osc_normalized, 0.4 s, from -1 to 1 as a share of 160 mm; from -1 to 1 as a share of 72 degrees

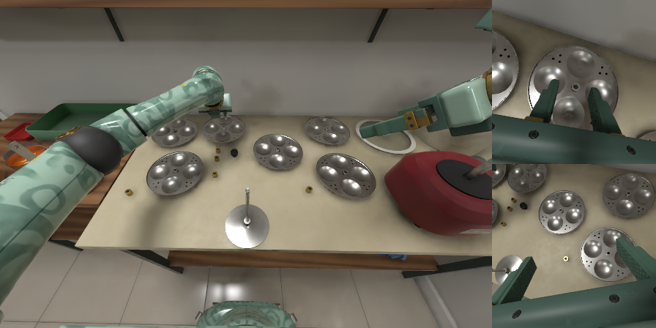R 467 -272 278, 56 30 -77, 49 -87 1, 110. L 756 116 109, 62 5 -78, 7 -100 0, 41. Base. Camera 196 1 469, 64 1 -77, 1 -100 0

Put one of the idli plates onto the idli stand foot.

[0.000, 0.000, 0.000, 0.000, 0.000, 0.000, -1.00, 0.137, -0.052, -0.194, 0.000, 0.000, 0.000, 0.26, 0.000, 0.000, 0.000]
